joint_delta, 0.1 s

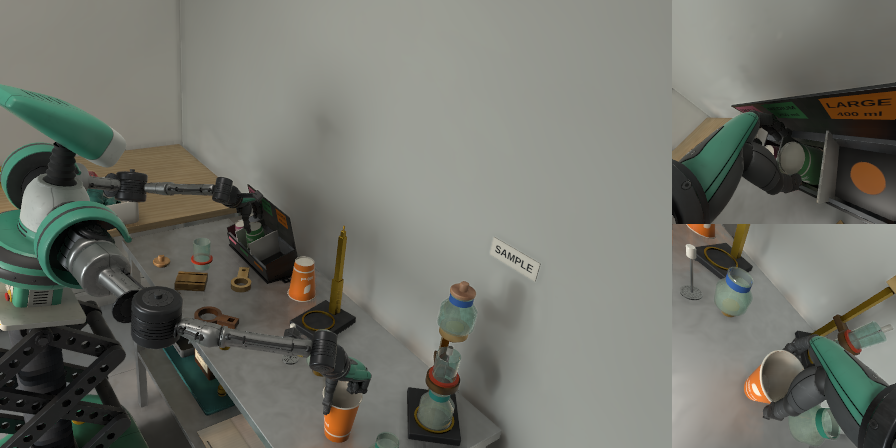R joints 74 85 -66 50 122 -64 -60, 467 -683 850, 0 0 -100, 96 27 0, 85, tips 15 -2 125, 24 98 125, 7 97 125, -10 40 62, -21 40 55. L joints 78 18 -65 87 14 -100 92, 657 81 884, 27 2 -96, -74 -64 -22, 62, tips 15 -8 124, 24 -85 125, 7 -85 125, -10 -41 65, -22 -39 59. Torso joints 174. Base. Camera -205 -1459 1795, 55 70 -45, 81 -57 10

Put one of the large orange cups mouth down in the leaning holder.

R500499500499500500500496t500502500i500499501m500499501r500501499l500500500 L511502513518508476489499t500500500i500500500m500499499r500500500l500500500 B500500500
